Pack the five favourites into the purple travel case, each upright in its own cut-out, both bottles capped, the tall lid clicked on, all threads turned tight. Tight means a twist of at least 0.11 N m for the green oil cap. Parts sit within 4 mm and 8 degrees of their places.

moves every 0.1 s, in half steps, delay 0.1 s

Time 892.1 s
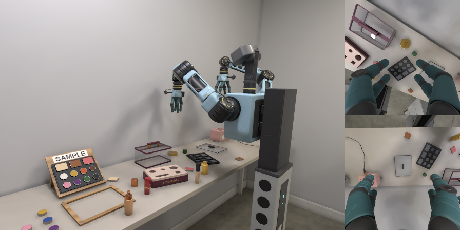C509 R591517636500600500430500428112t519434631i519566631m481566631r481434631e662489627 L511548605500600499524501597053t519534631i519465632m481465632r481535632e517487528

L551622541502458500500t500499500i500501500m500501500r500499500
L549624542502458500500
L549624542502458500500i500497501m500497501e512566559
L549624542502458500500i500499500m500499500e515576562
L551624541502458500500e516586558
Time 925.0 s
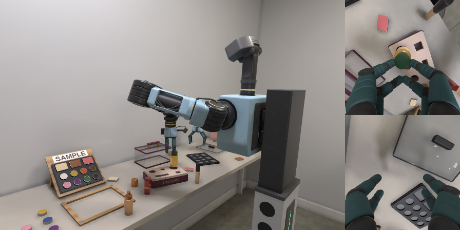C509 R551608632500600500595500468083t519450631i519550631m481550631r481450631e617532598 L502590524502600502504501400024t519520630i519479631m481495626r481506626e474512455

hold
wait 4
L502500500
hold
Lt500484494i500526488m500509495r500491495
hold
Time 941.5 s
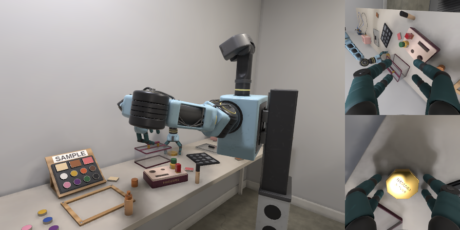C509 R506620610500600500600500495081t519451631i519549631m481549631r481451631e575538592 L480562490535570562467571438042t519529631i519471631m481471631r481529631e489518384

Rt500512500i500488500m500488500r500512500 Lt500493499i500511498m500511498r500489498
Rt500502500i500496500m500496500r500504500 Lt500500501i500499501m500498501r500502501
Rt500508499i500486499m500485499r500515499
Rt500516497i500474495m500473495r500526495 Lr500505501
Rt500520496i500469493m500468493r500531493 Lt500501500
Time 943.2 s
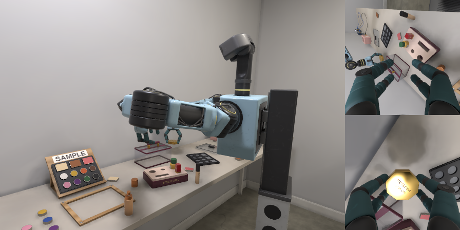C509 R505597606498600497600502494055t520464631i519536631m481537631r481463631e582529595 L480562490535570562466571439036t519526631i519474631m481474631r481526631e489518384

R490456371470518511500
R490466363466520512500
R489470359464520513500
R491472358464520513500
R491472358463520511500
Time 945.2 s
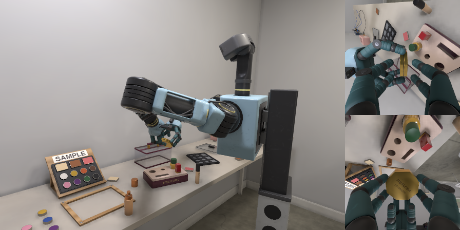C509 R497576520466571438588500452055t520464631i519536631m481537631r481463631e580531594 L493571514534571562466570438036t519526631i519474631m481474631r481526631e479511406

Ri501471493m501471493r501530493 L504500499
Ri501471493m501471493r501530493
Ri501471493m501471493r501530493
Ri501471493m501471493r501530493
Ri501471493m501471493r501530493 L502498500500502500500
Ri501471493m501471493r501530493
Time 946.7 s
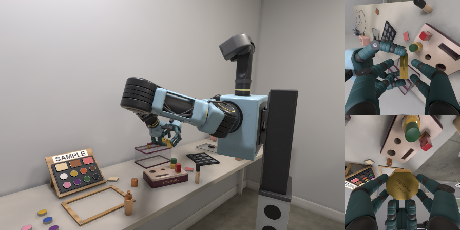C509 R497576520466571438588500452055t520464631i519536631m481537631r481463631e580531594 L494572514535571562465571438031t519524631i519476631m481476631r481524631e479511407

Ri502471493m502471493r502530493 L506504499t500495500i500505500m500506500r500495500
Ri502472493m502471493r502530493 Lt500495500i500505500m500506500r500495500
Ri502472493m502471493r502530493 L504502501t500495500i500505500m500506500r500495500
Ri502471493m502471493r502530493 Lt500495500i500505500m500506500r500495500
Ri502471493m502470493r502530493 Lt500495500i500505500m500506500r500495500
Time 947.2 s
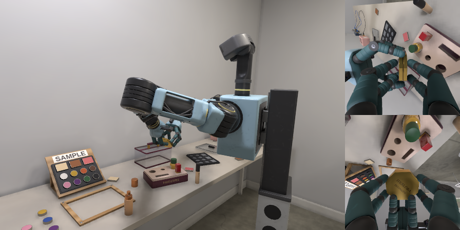C509 R497576520466571438588500452055t519464631i519536631m481537631r481463631e580531594 L494573514535571562465571438017t519516631i519483631m481485631r481517631e479511407

Ri502471493m502471493r502530493 Lt499500500i500505500m500502500r500499500
R502500500i502472493m502471493r502530493 Lt500496499i500505499m500506498r500495498
Ri502472493m502471493r502530493 Lt500489495i500515493m500517492r500484493
Ri502471493m502471493r502530493 Lt500482491i500524487m500526486r500474486
Rt499513498i501478495m501477495r501523495 Lt500480490i500527484m500529483r500471484
R502498500t500504499i500492499m500492499r500508499 L501498498t500481491i500526485m500528484r500472485
R504498501t500499500i500501500m500501500r500499500 L501496496
R504496501t500497500i500503500m500503500r500497500
Rt500495500i500505500m500505500r500496500 L499496496
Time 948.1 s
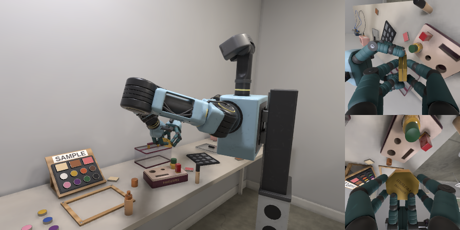C509 R497576520466571438588500452059t519463630i519538631m481539631r481461631e580531595 L494573514535571562465571438010t519513630i519487631m481488631r481514631e479511407

R503496503t500486500i500514500m500513500r500487500 L499496496
R505494505i500512500m500513500r500486500 L499494496
R512478518t499493500i500508500m500507500r500491500
R519460537502500500500m500501500r500498500 L501494494500502502500
R517450562507502494500r500502500 L497490486499512513500
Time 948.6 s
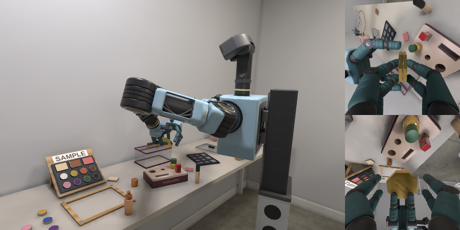C509 R498574522466571438588500452084t519450631i519550631m481551631r481448631e582530595 L494572514535571562465571438010t519513630i519487631m481488631r481514631e479511407

R505454581515506486500 L494488477500524525500
R479476595525512476500 L494496473499544541500
R456498603535516467500e447460484 L496508474500558553500
R439516607543520463500e422456473 L497518478498570562500
R431524609547522462500 L500524484497574564500
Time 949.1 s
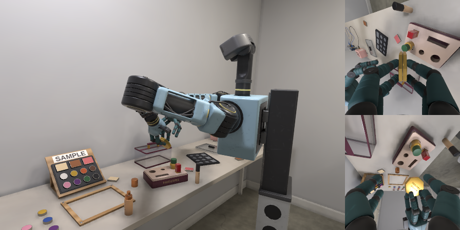C509 R496569540473583451584495446084t518450631i519550631m481550631r481449631e583525595 L493572509531579553436559451010t519513630i519487631m481488631r481514631e480510405

R429526609549524462500 L503526485496578563500
R431526609549524464500 L505528486493580557500
R433528606550524468500 L505528486492584551500
R437532599549524472500 L505528486488588546500e495488548
R449540580540520478500 L503530487487590540500
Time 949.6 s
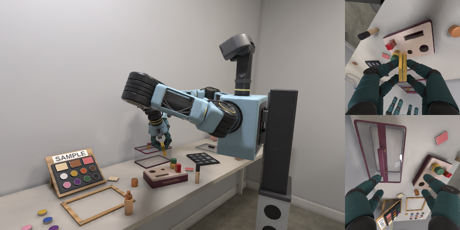C509 R482575563492598483573494432084t518450631i519550631m481550631r481449631e564519586 L492578506521591535403523498010t519513630i519487631m481488631r481514631e479507412

R464546556531514484500 L503530487484592535500
R481536531 L505532486483592533500
R493522514512504497500 L505534488481594531500
R499508504 L507540488481594531500
L505544488483590531500
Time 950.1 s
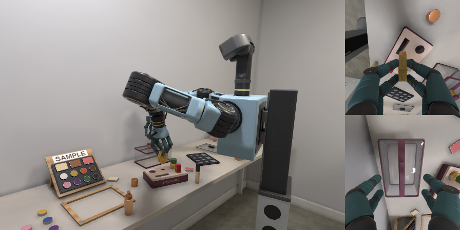C509 R476582573500600500567500426084t518450631i519550631m481550631r481449631e552520577 L492585503513598512419503558010t519513630i519487631m481488631r481514631e478506423

L505550488486576526500
L504552491488558519500e500506545
L503538493493536512500
L501522496
hold
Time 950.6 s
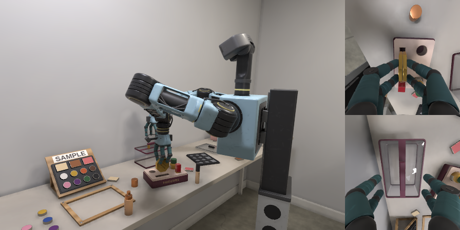C509 R475582573500600500567500426084t518450631i519550631m481550631r481449631e552520577 L493595501501600500452500588010t519513630i519487631m481488631r481514631e478507433

hold
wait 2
L501502496501500498500
L501508494503502495500
L501520494503502495500
L501530496
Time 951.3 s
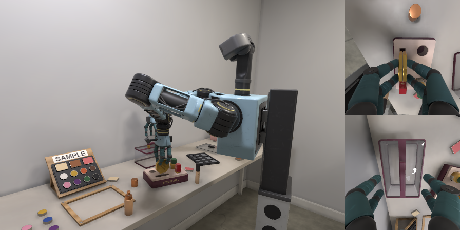C509 R475582573500600500567500426084t518450631i519550631m481550631r481449631e552520577 L493596501501600500454500589010t519513630i519487631m481488631r481514631e477508433

L501538498
L502540500
L502540500
L501540498
L501528498
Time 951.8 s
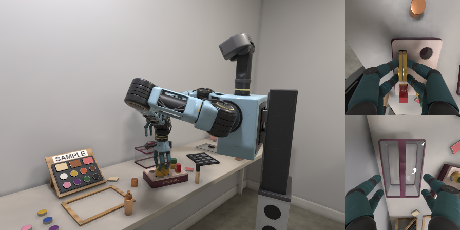C509 R475582573500600500567500426084t518450631i519550631m481550631r481449631e552520577 L493603500503600501454500589010t519513630i519487631m481488631r481514631e476512434

hold
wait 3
Lt500491496i500514493m500515493r500486494
L502498500t500499500i500499500m500499500r500500501
L502496500t500502500i500498500m500498500r500502500
Lt500504500i500496500m500496500r500504500
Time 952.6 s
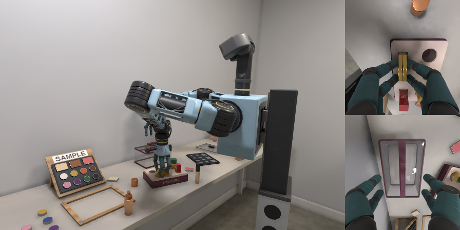C509 R475582573500600500567500426084t518450631i519550631m481550631r481449631e552520577 L493607500502600501454500589012t519514631i519485631m481486631r481515631e476514435

L501494498t500511500i500490500m500489500r500510500
L501490498t500514500i500487500m500486500r500513500
L508466498t500510500i500490500m500489500r500510500
L519442502t500504500m500495500
L548426505500502500500
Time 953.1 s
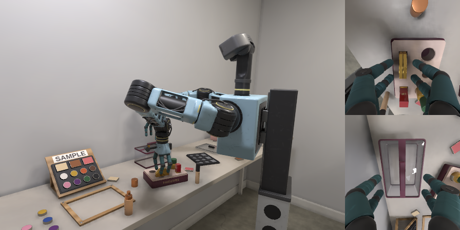C509 R475582573500600500567500426084t518450631i519550631m481550631r481449631e552520577 L493604500502600501454500589039t519528631i519473631m481473631r481527631e476513434

L578424510500504500500
L608436515498506500500e522456540
L627448517498506500500
L636458519499506502500
L640464518499506502500
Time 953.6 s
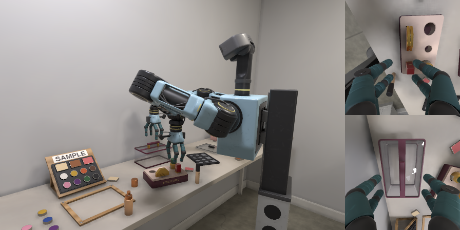C509 R475582573500600500567500426084t518450631i519550631m481550631r481449631e552520577 L511590503501600501457500590040t519528631i519472631m481472631r481528631e480504438

L640468518498506500500
L635476515500508500500
L610498513
L580522510
L547526505500502498500
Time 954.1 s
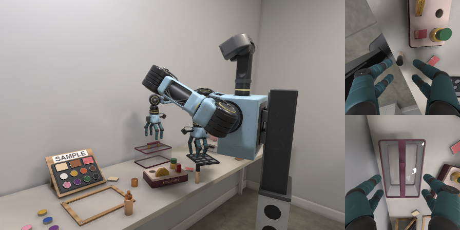C509 R476582573500600500567500426084t518450631i519550631m481550631r481449631e552520577 L537586507499600500461500592040t519528631i519472631m481472631r481528631e488499455

L523518501
hold
hold
hold
hold
L501520496
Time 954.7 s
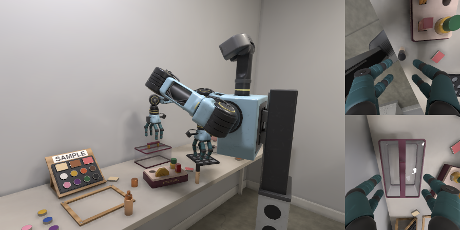C509 R475582573500600500567500426084t518450631i519550631m481550631r481449631e552520577 L541589507500600500462500592040t519528631i519472631m481472631r481528631e491500460

L499542494
L499556494
L499556494e507516521
L501540496502500501500e506510515
hold
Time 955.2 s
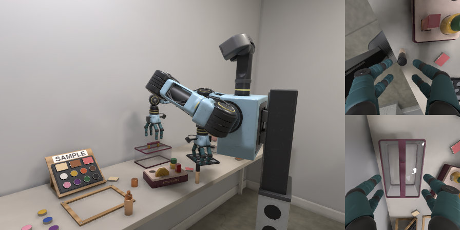C509 R475582573500600500567500426084t518450631i519550631m481550631r481449631e552520577 L541596507501600500462501592040t519528631i519472631m481472631r481528631e491503463

hold
hold
hold
L502504500t500494500i500506500m500507500r500494500
L502506500498500500500t500488500i500512500m500513500r500488500
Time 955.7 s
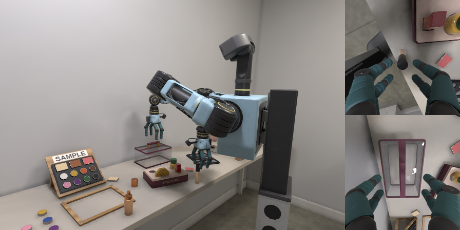C509 R475582573500600500567500426084t518450631i519550631m481550631r481449631e552520577 L541599507500600501462499592039t519528631i519472631m481472631r481528631e492504464

Lt500488500i500512500m500513500r500488500
Lt500497500i500503500m500503499r500497500
L501500498t500495498i500509497m500510496r500491497
Lt500489496i500518493m500518493r500483493
Lt500483493i500526488m500526488r500474488
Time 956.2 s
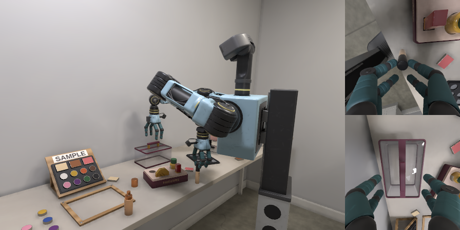C509 R475582573500600500567500426084t518450631i519550631m481550631r481449631e552520577 L541600507500600500462500592017t519517630i519483630m481487630r481515630e492504465

Lm500519490r500480490
Lt500484494r500485493
L501494498m500514493r500486493
L500470498500502500500
L498442499500506500500
L485416497500516500500
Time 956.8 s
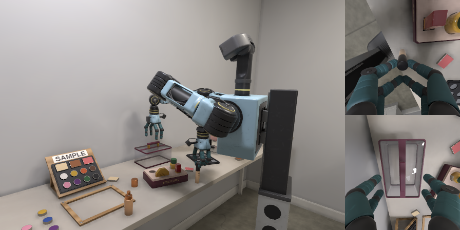C509 R475582573500600500567500426084t518450631i519550631m481550631r481449631e552520577 L541599507500600500462500592014t519515630i519484630m481496627r481506627e492504464

L472402496500528500500
L448396496500550500500
L427398497500570500500
L407408499500588500500
L392418505500596500500
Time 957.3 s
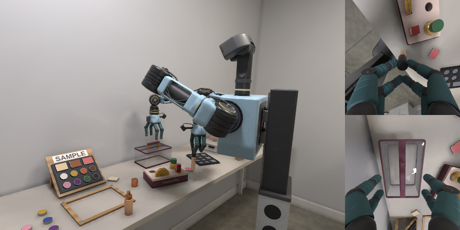C509 R476582573500600500567500426084t518450631i519550631m481550631r481449631e552520577 L534580507500600500485500599014t519515630i519484630m481496627r481507627e487499452

L384436523500594500500
L379452545498586500500
L383472569498572500500
L389490586499558502500
L396504599500544502500e510530561
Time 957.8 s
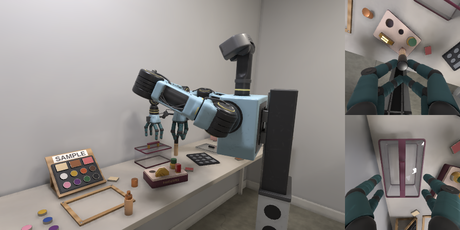C509 R475582573500600501567501426084t518450631i519550631m481550631r481449631e552520577 L511567513501600500546500589014t519515630i519484630m481496627r481507627e481503443

L402514605502534501500
L407522610502526501500
L414530605502522501500
L431540572503522503500
L455548527503522503500
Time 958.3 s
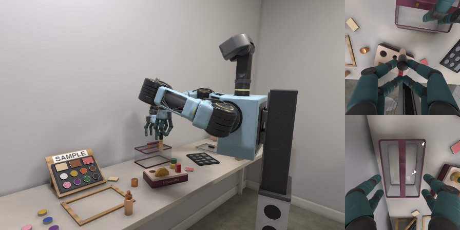C509 R475582573500600500567501426084t518450631i519550631m481550631r481449631e552520577 L490570535502600499566500575014t519515630i519484630m481496627r481507627e485511459

L492544465503516503500
L527536415
L551528387
L558530381
L549542404
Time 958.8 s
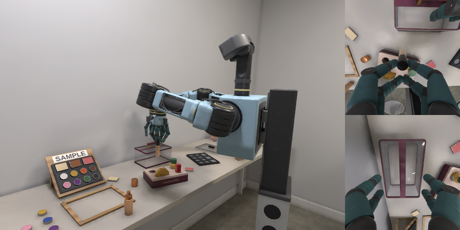C509 R475582573500600500567500426084t518450631i519550631m481550631r481449631e552520577 L489578529500600500574500568014t519515630i519484630m481496627r481507627e481514453

L535550432
L522542462
hold
hold
hold
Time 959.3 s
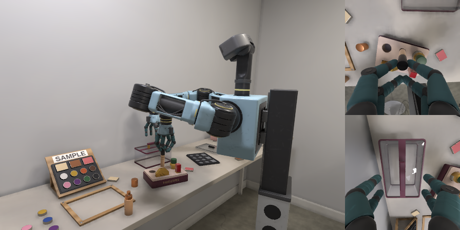C509 R475582573500600500567500426084t518450631i519550631m481550631r481449631e552520577 L495586516500600500574500568014t519515630i519484630m481496627r481507627e477515443

hold
hold
L502510500e502500508
L502520501
L502528501
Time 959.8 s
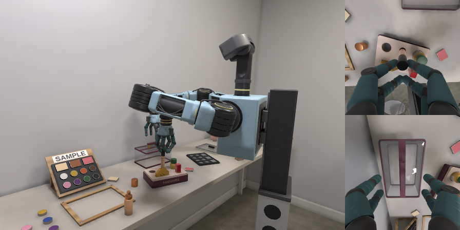C509 R475582573500600500567500426084t518450631i519550631m481550631r481449631e552520577 L496587516500600500574500568014t519515630i519484630m481496627r481507627e477515443

L502532501500500500500
L500534500
L501534498
L501534498
L501532498500500500500
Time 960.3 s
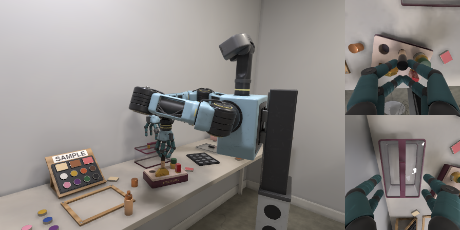C509 R475582573500600500567500426084t518450631i519550631m481550631r481449631e552520577 L496594516500600500574500568014t519515630i519484630m481496627r481507627e477518445

L501522498
hold
hold
hold
Lt500492497i500513495m500507496r500493496
L500498500t500501500i500501500m500501500r500501500
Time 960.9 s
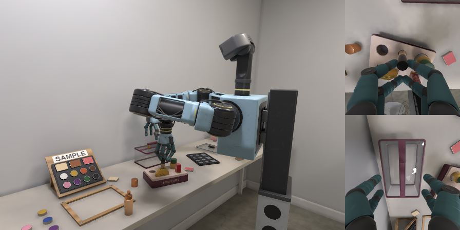C509 R475582573500600500567500426084t518450631i519550631m481550631r481449631e552520577 L496597516500600499574500568015t519515630i519484630m481495627r481507627e477520445

Lt500502500i500498500m500498500r500502500
L502496500t500504500i500496500m500496500r500504500
Lt500510500i500489500m500484501r500512501
L501490498t500517500i500482500m500477503r500520503
L497466495500502500500t500512501i500487501m500479503r500519503
L489442488500508500500i500493500m500485502r500514502
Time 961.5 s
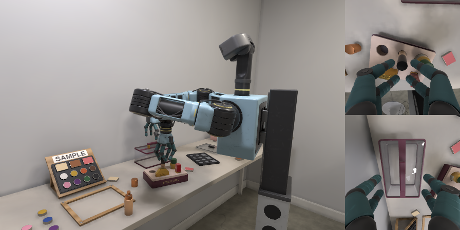C509 R475582573500600500567500426084t518450631i519550631m481550631r481449631e552520577 L496597516500600499574500568036t519527631i519474631m481483629r481518629e477520445

L466430471500526500500
L439434451500544500500r500504500
L414454432500560500500m500498500
L399474419500570500500
L391490413500576500500m500499500
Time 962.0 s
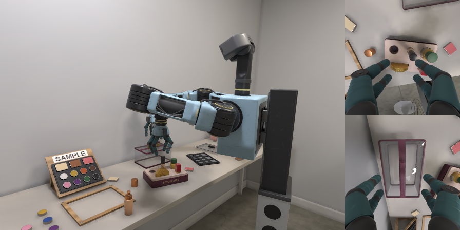C509 R476582573500600500567500426084t518450631i519550631m481550631r481449631e552520577 L487585510500600500586500551050t519533631i519467631m481468631r481532631e476516435

L391500411500578500500e498510412
L393516414500578502500
L401536421500572502500
L429572443499552502500
L459600466499530502500
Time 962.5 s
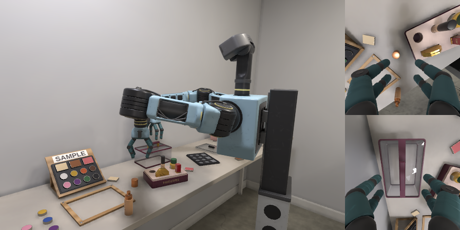C509 R475582573500600500567500426084t518450631i519550631m481550631r481449631e552520577 L465586493501600501600499500050t519533631i519467631m481467631r481533631e475519417

L484608485
L497596495
L503562497
L504532499
hold
